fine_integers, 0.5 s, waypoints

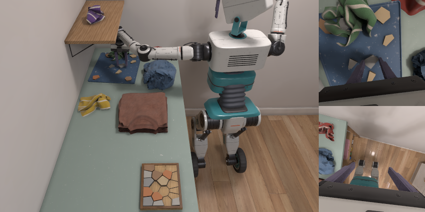R 370 -30 374, 0 0 -100, 0 -100 0, 128. L 387 697 31, 1 0 -100, -18 -98 0, 54. Base. Camera -1244 609 1060, 74 -9 -67, -11 -99 0
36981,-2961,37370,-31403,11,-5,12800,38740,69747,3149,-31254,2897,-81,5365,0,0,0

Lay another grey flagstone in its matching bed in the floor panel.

36986,-2965,37366,-31402,11,-5,12800,37422,65299,3721,-30609,-7323,-34,4378,-16,-2,1
